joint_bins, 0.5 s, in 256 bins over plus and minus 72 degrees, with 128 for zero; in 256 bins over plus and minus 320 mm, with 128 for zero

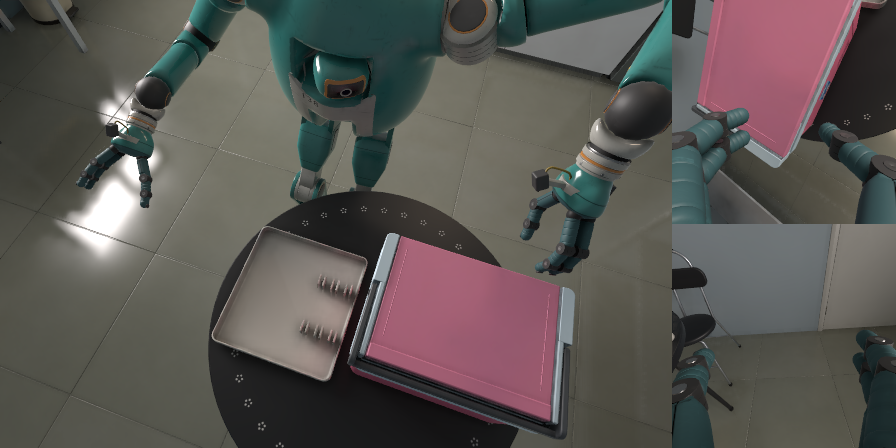R joints -5 34 12 130 20 -40 110, 466 -388 869, 94 -1 -35, -1 -100 -1, 126, tips 0 -75 146, 12 74 147, -12 74 147. L joints 76 129 -60 125 -70 51 -144, 409 440 1048, 48 -7 -87, -85 -28 -44, 64, tips 0 41 145, 12 -40 147, -12 -40 146. Torso joints 445. Base. Camera 755 188 1619, -44 -11 -89, -31 95 3

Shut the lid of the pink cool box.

128 128 128 128 128 128 128 255 128 128 128 128 128 128 128 128 128 128 125 139 121 132 148 132 131 128 128 128 128 128 128 128 128 128 128 128 128 128
